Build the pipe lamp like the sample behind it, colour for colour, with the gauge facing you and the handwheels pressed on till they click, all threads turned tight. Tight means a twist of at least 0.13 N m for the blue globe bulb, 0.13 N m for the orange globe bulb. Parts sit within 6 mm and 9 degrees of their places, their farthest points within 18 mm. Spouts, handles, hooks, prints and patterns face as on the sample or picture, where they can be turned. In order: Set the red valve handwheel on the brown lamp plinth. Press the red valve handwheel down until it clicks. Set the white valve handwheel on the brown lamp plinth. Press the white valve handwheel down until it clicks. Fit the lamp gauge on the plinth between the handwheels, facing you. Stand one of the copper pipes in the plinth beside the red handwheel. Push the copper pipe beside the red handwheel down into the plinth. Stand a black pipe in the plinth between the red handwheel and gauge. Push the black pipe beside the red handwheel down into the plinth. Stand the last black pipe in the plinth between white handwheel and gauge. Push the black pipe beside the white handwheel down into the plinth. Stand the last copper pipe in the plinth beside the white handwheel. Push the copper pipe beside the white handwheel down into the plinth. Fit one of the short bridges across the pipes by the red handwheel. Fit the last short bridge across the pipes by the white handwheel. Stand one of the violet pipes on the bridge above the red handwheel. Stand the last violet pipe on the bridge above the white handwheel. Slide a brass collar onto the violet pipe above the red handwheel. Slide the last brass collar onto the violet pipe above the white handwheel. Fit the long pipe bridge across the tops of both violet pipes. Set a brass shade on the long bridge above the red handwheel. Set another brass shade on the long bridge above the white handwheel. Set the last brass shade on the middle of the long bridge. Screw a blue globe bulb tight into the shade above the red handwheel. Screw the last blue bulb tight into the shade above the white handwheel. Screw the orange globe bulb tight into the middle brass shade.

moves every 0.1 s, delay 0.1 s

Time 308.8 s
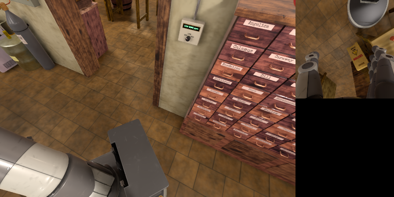C554 R343686296500600500541500409152t500408676i530590678m500590678r470590678e402539278 E385554

hold
B500500500
R500502500
R500509500e500509500
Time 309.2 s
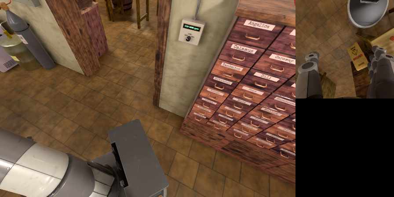C554 R343686296500600500541500409152t500408676i530590678m500590678r470590678e402539278 E385554

R500517500e500518500
R500523500e499522500
R500525500e497523501
R500523500e499521501
